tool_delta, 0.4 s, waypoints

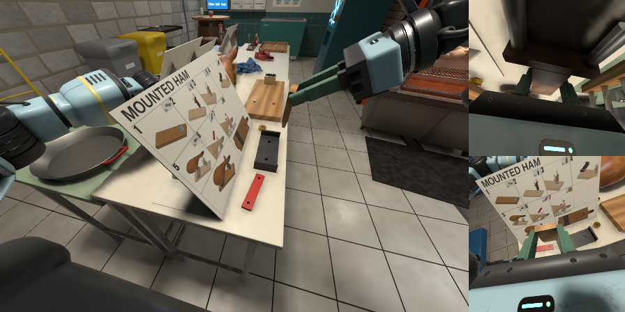R 119 121 286, -75 58 33, 41 0 91, 39. L -219 356 574, 13 85 51, -97 -1 25, 50. Base. Head 14 45. Camera 374, 0 70 71, 100 0 0

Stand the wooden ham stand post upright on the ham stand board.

R500500500500500500490 L471491356517509472490 B500500500
